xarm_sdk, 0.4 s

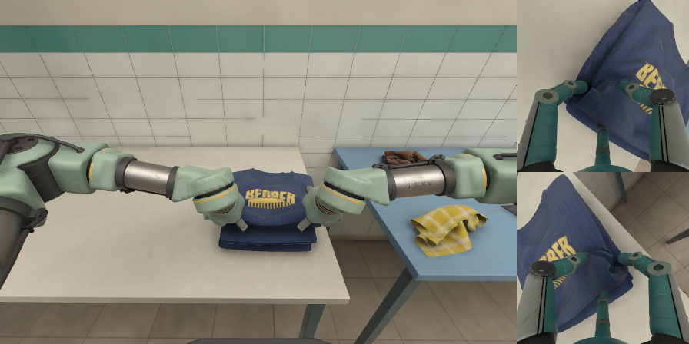R 537 -153 101, 58 -1 -82, -79 -25 -56, 54, tips 0 -35 147, 30 17 147, -30 17 147. L 540 78 100, 57 0 -82, 79 -27 55, 53, tips 0 35 147, 30 -17 147, -30 -18 147. Base. Head 0 33. Camera 115 -1 520, 84 0 -55, 0 -100 0
right.set_servo_cartesian([536.9, -153.1, 101.5, -145.7, -8.5, -78.6])
right.set_gripper_position(321)
right.move_thumb(0.0, -35.2, 146.7)
right.move_index(30.1, 17.2, 146.5)
right.move_middle(-30.2, 17.2, 146.7)
left.set_servo_cartesian([540.0, 78.0, 99.8, 146.0, -8.8, 76.9])
left.set_gripper_position(319)
left.move_thumb(0.0, 34.9, 146.7)
left.move_index(29.7, -17.2, 146.8)
left.move_middle(-30.0, -17.5, 147.0)
base.move(0.0, 0.0, 0.0)
head.move(0.0, 33.1)

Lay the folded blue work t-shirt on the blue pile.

right.set_servo_cartesian([534.6, -152.5, 102.8, -147.8, -8.1, -78.3])
right.set_gripper_position(337)
right.move_thumb(0.0, -36.2, 146.7)
right.move_index(31.4, 18.1, 146.5)
right.move_middle(-31.5, 17.7, 146.6)
left.set_servo_cartesian([537.8, 77.6, 101.2, 148.1, -8.3, 76.6])
left.set_gripper_position(335)
left.move_thumb(0.0, 35.9, 146.6)
left.move_index(31.3, -18.0, 146.8)
left.move_middle(-31.0, -18.4, 146.9)
base.move(0.0, -0.1, 0.0)
head.move(0.0, 33.3)
